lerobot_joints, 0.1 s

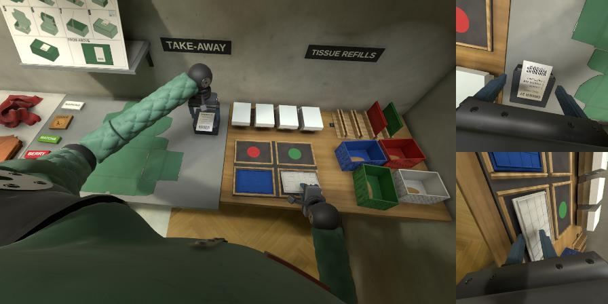R joints -24 14 -13 127 3 -56 95, 511 -174 42, 68 17 -71, 69 20 70, 30. L joints 25 41 -33 108 49 -104 50, 682 306 143, 0 0 -100, -21 98 0, 100. Torso joints 931. Base. Camera 124 24 825, 51 16 -85, 30 -95 0
{"right_j1.pos": -23.6, "right_j2.pos": 14.2, "right_j3.pos": -12.8, "right_j4.pos": 127.4, "right_j5.pos": 3.4, "right_j6.pos": -56.4, "right_j7.pos": 94.5, "right_grip.pos": 27, "left_j1.pos": 24.6, "left_j2.pos": 41.2, "left_j3.pos": -33.1, "left_j4.pos": 108.4, "left_j5.pos": 48.5, "left_j6.pos": -103.6, "left_j7.pos": 49.9, "left_grip.pos": 91, "t1.pos": 930.6, "forward.pos": 0.0, "left.pos": 0.0, "turn_left.pos": 0.0}

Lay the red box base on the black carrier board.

{"right_j1.pos": -24.6, "right_j2.pos": 14.5, "right_j3.pos": -12.5, "right_j4.pos": 129.0, "right_j5.pos": 3.5, "right_j6.pos": -57.0, "right_j7.pos": 94.5, "right_grip.pos": 27, "left_j1.pos": 24.6, "left_j2.pos": 41.3, "left_j3.pos": -33.1, "left_j4.pos": 108.4, "left_j5.pos": 48.5, "left_j6.pos": -103.6, "left_j7.pos": 49.9, "left_grip.pos": 91, "t1.pos": 930.7, "forward.pos": 0.0, "left.pos": 0.0, "turn_left.pos": 0.0}
